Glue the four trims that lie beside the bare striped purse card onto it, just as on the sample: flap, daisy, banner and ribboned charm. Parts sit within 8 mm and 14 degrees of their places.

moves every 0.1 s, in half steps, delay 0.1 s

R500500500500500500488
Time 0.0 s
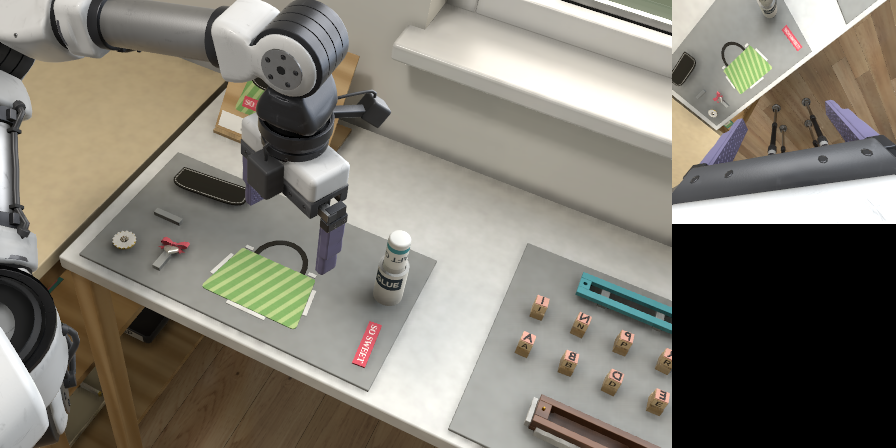C548 R502657388500600500565500424110e421622420

R516512512500502500500
R541528533500504500474
R559542549500506500500
R570550555500506500462
R575554558501506498500e553526517
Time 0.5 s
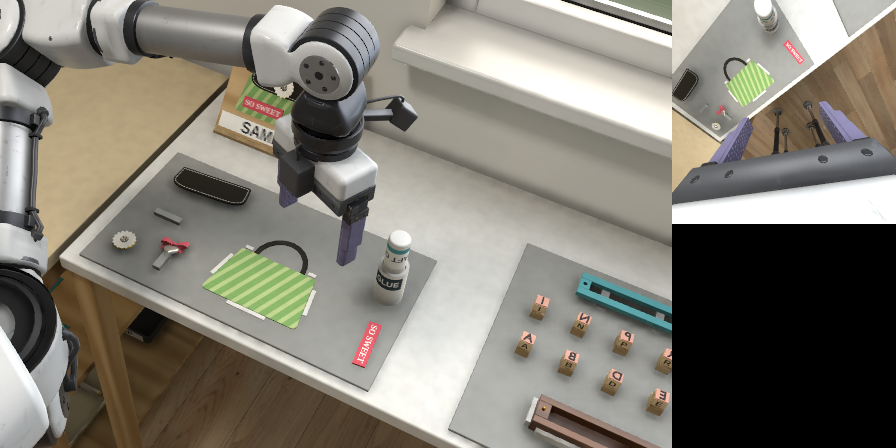C548 R514665397499600500562500421079e430627423

R575554561501506498476e552526514
R575552561501508498500e555528514
R575552561501508498490
R568550554501506498500
R559542546501504498500
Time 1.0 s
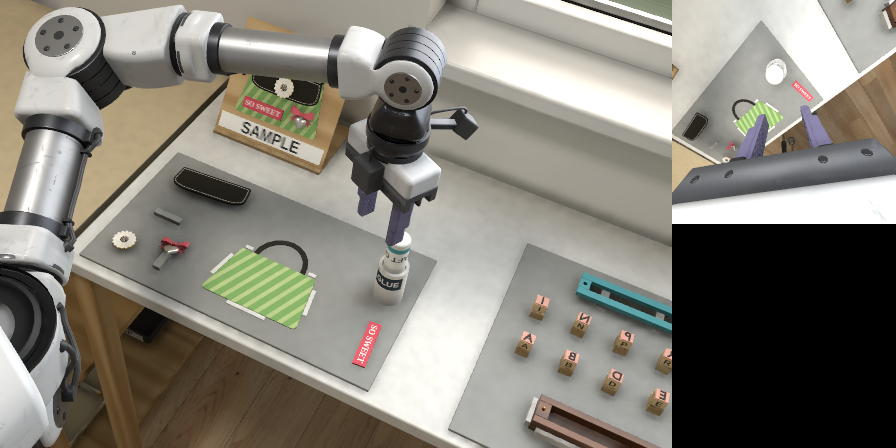C548 R533679413499600499557500417046e445635427

R541528533
R520512517
R506504506
R502500501
hold
hold
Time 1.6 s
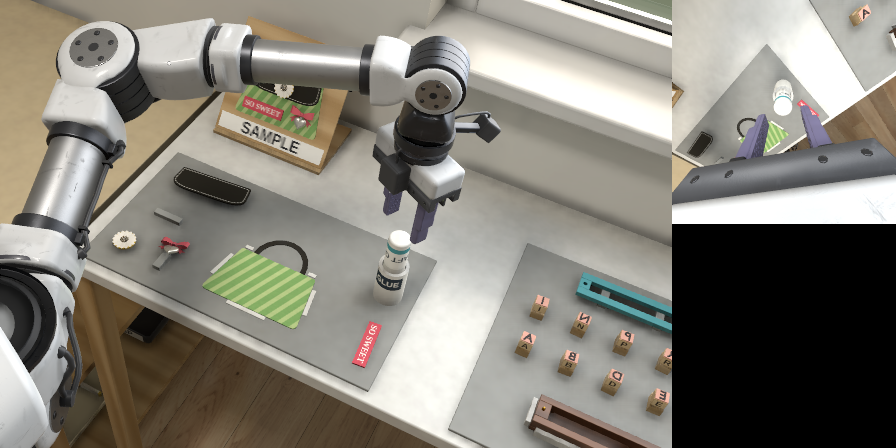C548 R539683417500600500556500417046e450637427

R500500500
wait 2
R499528502
R498554503
R498570503
R499570502500500500475
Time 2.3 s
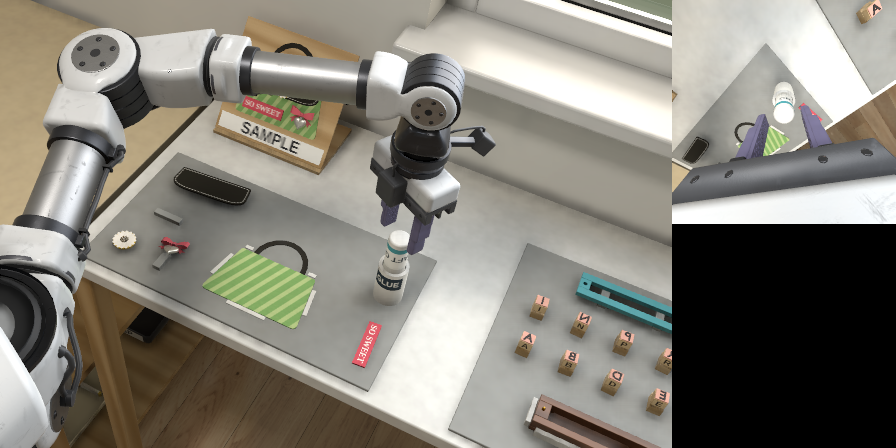C548 R539693418500600500556500417046e449642428

R500548500
R500520500
R500506500
hold
hold
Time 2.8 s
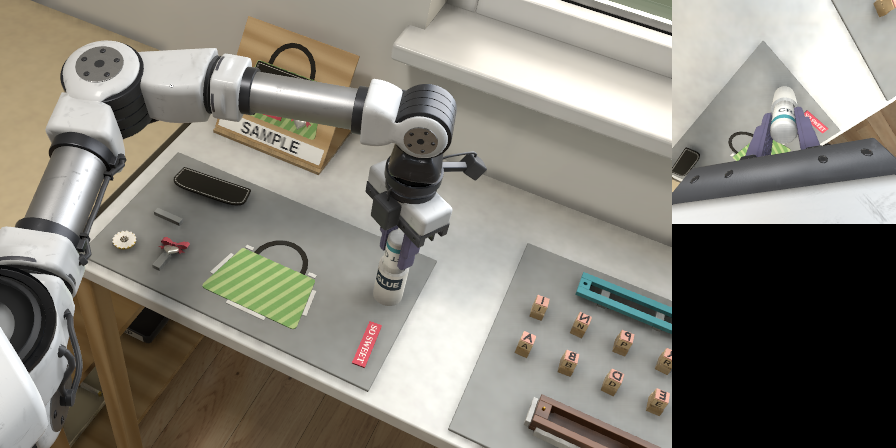C548 R538699418500600500556500417029e449645429

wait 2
R500474500
R500442500
R497414498
R485408494
R453438486
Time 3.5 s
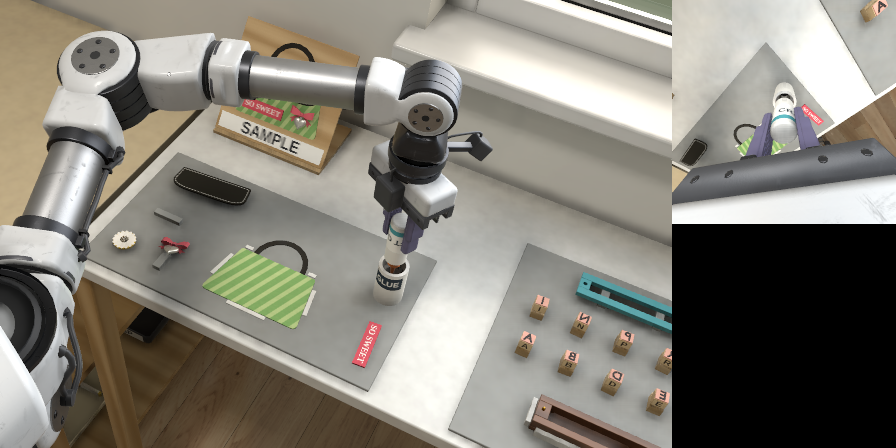C548 R538686418500600500556500417029e448638427

R420482478
R405520476500500500500
R406542474
R409554474
R412556476e413522490
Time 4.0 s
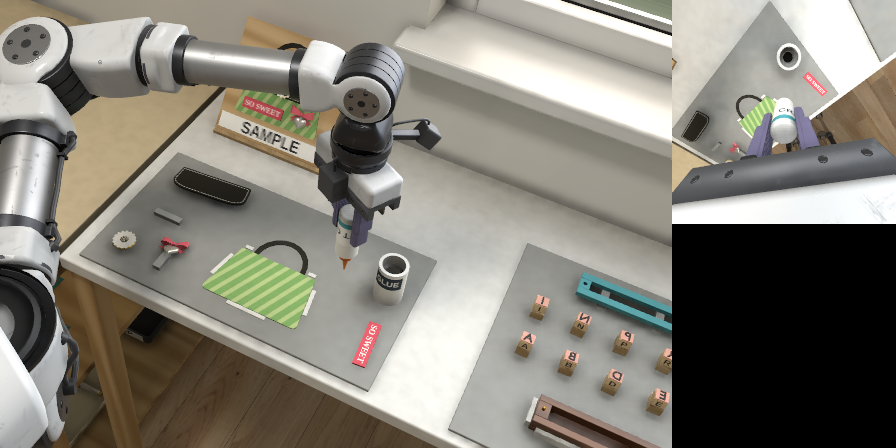C548 R516686412501600500556500417029e425640427

R423550480e424520487
R439540482
R463524488
R484510495
hold
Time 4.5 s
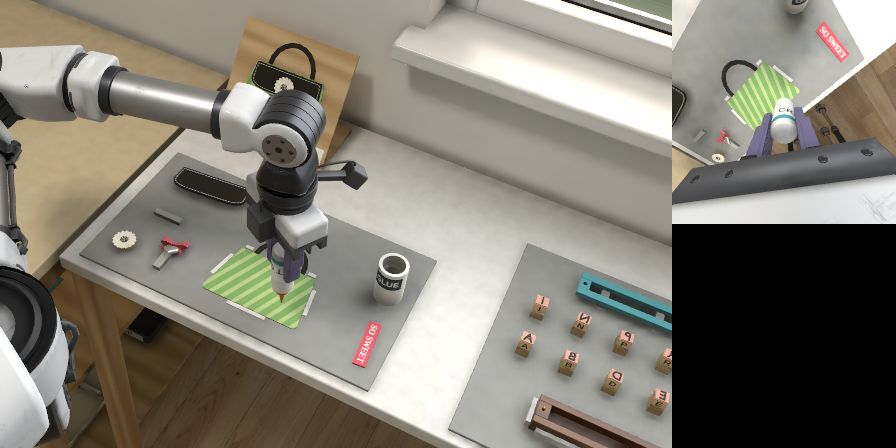C548 R500697407500600500556500417029e412644425

hold
hold
R500500500
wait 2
R501512498
R502524497
R501522498
